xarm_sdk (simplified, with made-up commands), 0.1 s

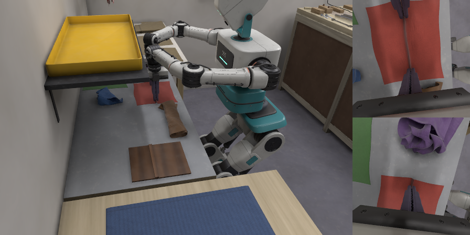R 461 -270 14, 0 0 -100, -100 2 0, 2. L 468 -91 14, 0 0 -100, -100 2 0, 2. Base. Camera 657 1172 756, -19 -80 -56, -97 22 1
right.set_servo_cartesian([461.0, -270.3, 13.5, -179.9, 0.0, -90.9])
right.set_gripper_position(16)
left.set_servo_cartesian([468.1, -91.0, 13.5, 179.8, -0.1, -91.1])
left.set_gripper_position(15)
base.move(0.0, 0.0, 0.0)

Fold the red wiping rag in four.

right.set_servo_cartesian([461.1, -270.4, 11.5, -180.0, 0.0, -90.9])
right.set_gripper_position(0)
left.set_servo_cartesian([468.1, -90.9, 11.5, 179.7, -0.1, -91.1])
left.set_gripper_position(5)
